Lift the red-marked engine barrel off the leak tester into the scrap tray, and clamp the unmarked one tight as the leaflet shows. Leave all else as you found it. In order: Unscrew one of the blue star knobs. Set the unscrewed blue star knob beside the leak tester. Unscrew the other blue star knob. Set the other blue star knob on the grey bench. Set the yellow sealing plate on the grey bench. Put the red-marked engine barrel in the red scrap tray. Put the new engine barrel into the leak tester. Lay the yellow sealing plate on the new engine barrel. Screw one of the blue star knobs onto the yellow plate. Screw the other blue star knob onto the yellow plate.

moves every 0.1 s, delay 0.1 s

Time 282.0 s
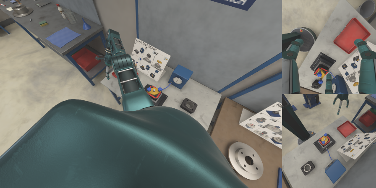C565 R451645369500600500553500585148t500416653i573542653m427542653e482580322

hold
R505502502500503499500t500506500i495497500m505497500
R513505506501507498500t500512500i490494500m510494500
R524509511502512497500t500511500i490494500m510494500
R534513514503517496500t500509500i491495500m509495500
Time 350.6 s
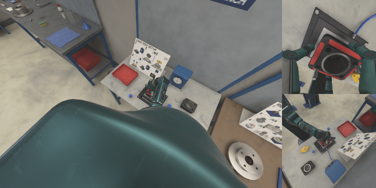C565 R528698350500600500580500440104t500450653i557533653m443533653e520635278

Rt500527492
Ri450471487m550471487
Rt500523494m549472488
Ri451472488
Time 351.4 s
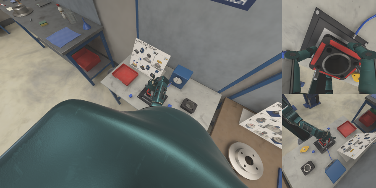C565 R527698350501600499580499440098t500456652i556532653m444532653e520635277

R501481499i450473488m550473488
R502470499t500524493
R502461499
R502457499
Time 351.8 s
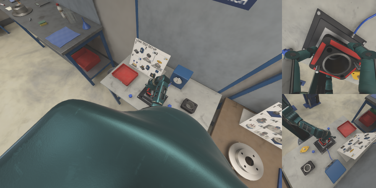C565 R527691349499600500580500440098t500457652i556532653m445532653e520636276

R502447499
R502446499
R502456500
R501468499
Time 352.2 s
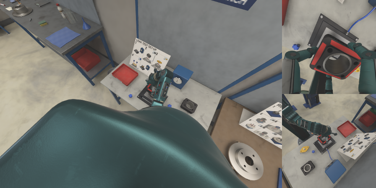C565 R527674349499600500580501440097t500458651i556532653m445532653e521635279

R501479500
R500491501t500519494i450471487
hold
hold
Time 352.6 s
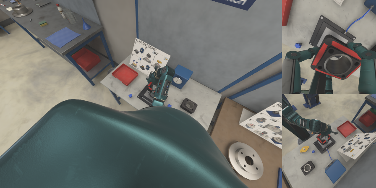C565 R527671350499600500580501440096t500461651i556532653m445532653e521634279

hold
hold
R500485498
R500477499
R499475499
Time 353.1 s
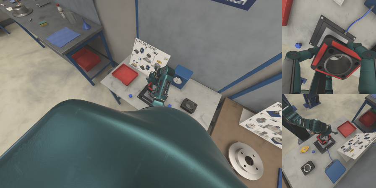C565 R527669350499600500580501440096t500461651i556532653m445532653e521633281

R499478498
R499484498
R500490499
hold
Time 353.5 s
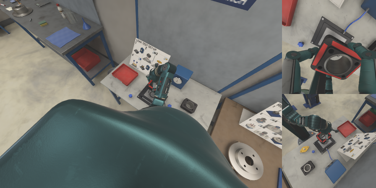C565 R527663350499600501580501440095t500461651i556532653m445532653e522633282

hold
hold
hold
R499493497
R499493496
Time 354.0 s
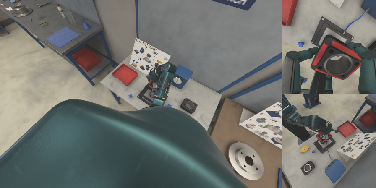C565 R527663350499600500580501440095t500461651i556532653m445532653e522633282

hold
hold
hold
B500500502
B500500509
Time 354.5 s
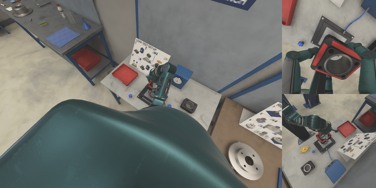C565 R527663349499600500580501440095t500461651i556532653m445532653e522633281

B500500521
B500500533
B500500542
R497493499 B500500551
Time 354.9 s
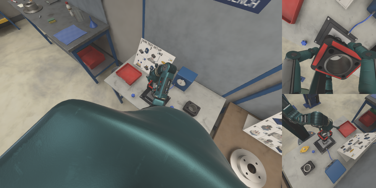C565 R527663350499600501580501440095t500461651i556532653m445532653e521633282

R498493499499499498500 B500500560
R498493498 B500500566
B500500571
B500500575
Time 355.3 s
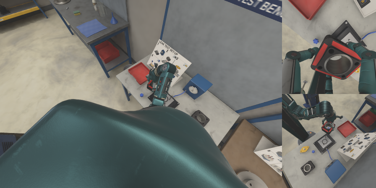C565 R527663350499600500581501441095t500461651i556532653m445532653e521633282

R499493498499500498500 B500500577
B500500577
B500500575
B500500573
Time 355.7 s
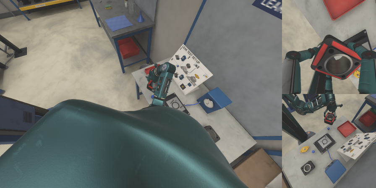C565 R527663349500600500581500441095t500461651i556532653m445532653e521633282

B500500569
B500500563
B500500554
R501493498 B500500545
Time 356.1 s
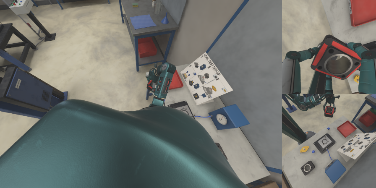C565 R527663350500600500581500441095t500461651i556532653m445532653e522633282

B500500536
B500500526
R501493498 B500500515
R501493498499501499500 B502500503
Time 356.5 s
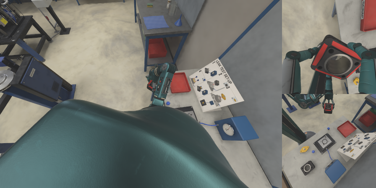C565 R527663350500600500581500441095t500461651i556532653m445532653e522633282

B510500494
B522500485
R502495501 B535499478
R504496503 B546499472
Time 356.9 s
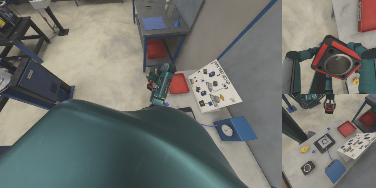C565 R528663350500600500580500440095t500461651i556532653m444532653e523633284

B555498468
B560498465
B562498464
B560498465
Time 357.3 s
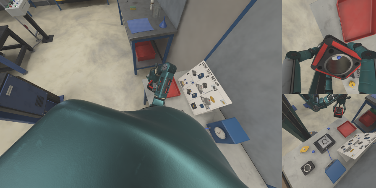C565 R527664349499600500580500440095t500461651i556532653m445532653e522633281

B557498466
B551498470
B542499476
B530499483
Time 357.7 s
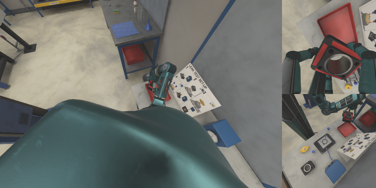C565 R527664349499600500580500440095t500461651i556532653m445532653e519633279

B518500490
R496491494500500497500
hold
hold
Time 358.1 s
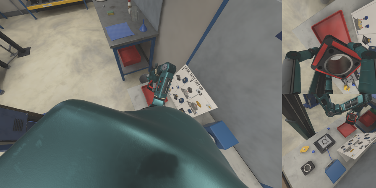C565 R527664349500600500580500440095t500461651i556532653m445532653e521633281

hold
hold
hold
hold
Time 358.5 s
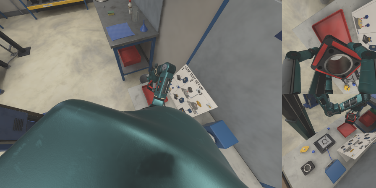C565 R527664349500600500580500440095t500461651i556532653m445532653e521633281

hold
hold
R500501499499503498500
R503512503499507498500
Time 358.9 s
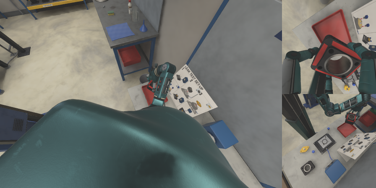C565 R528664350501600500579500439095t500461651i556532653m445532653e522633282

R506523505499511498500
R507530507499514498500
R507535507499515498500
R507535508499515498500
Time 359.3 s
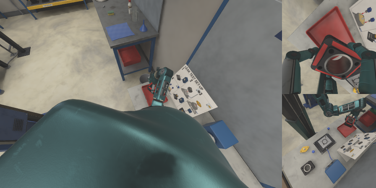C565 R530678352501600499568498427095t500461651i556532653m445532653e520634279

R507534508499515498500
R506531508499514498500
R505522506499511498500
R504512504500508498500
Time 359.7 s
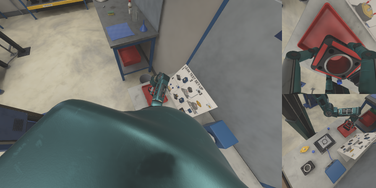C565 R533697356501600497549497413095t500461651i556532653m445532653e520634280

R502502501500504498500
R500495499
hold
hold
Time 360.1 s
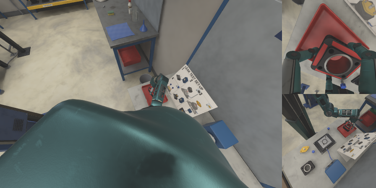C565 R534699357502600498546497411095t500461651i556532653m445532653e520634280

hold
R499500500
R498508501498500500500
R498513500
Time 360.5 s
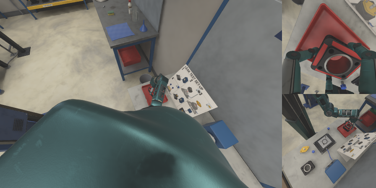C565 R533702358501600497546497411095t500461651i556532653m445532653e520633281

R499513500
R500511500
R500508500
R500504499
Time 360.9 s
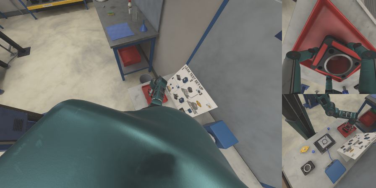C565 R533710358501600497546497411095t500461651i556532653m445532653e521632283

R500501498
R500498499
R500496499
hold
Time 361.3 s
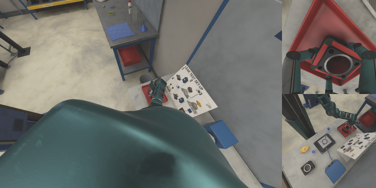C565 R533712358501600497546497411095t500461651i556532653m445532653e521632284

R500495499
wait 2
R500500499500500501500t500509498i473485499m526485499
Rt500501500i500500501m500500501
Rt500499500i501500500m499500500
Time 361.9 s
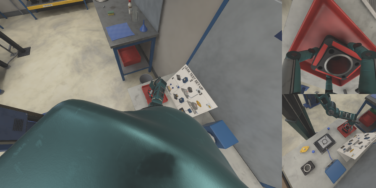C565 R534712359501600498546498411096t500461651i556532653m444533653e522631285

Rt500498500i501501500
Rt500498500i501500500m499500500
R499500498t500497500i501501500
Rt500487501i507504500m493504500
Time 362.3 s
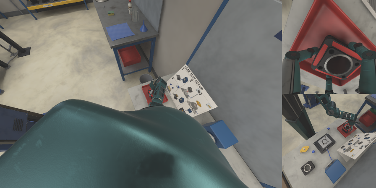C565 R534712358501600498546498411102t500458651i559534653m441534653e522631285

Rt500475501i513507499m487507499
R500500499t500474501i513508499m488507499
Rt500483500i506504499m495503499
Ri499500500m501500500
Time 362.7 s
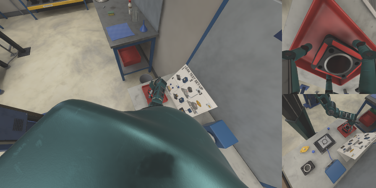C565 R534712358500600497546497411140t500432653i572542652m428541652e522631285

R500500500i496498501m503498501
Rt500499500i496498500m503498500
Ri496498500m504498500
Ri496498500m504498500
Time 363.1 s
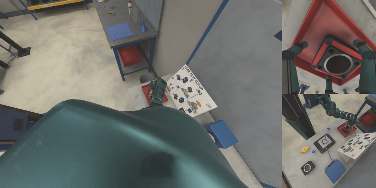C565 R534712358500600497546497411136t500428652i568539653m432539653e522631285

Ri497498500m503498500
Ri497498500m503498500
hold
R500494500
R500485500
R499475497500497500500
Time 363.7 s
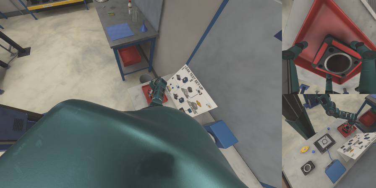C565 R533709358500600497546497411129t500428653i563536653m437536653e521632284

R498467493500493500500
R496462484500485500500
R493457473500474500500
R492457466501468500500
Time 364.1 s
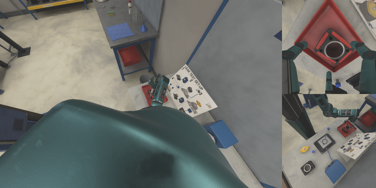C565 R532695353501600498561498420129t500428653i563536653m437536653e520635279

R492459466501468501500
R493466472500473501500
R495476480499480501500
R497486489499488501500
